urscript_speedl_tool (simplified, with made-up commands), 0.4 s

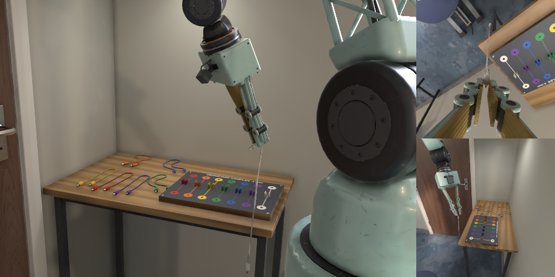R 131 240 956, 41 89 18, -42 1 91, 10. Base. Camera 1284, 1 25 97, 100 -3 0

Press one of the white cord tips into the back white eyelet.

speedl(in_tool([-0.052, 0.122, 0.173, 0.12, -0.45, 0.20]), a=5)
rq_move(247)
set_base([0.000, 0.000, 0.000])
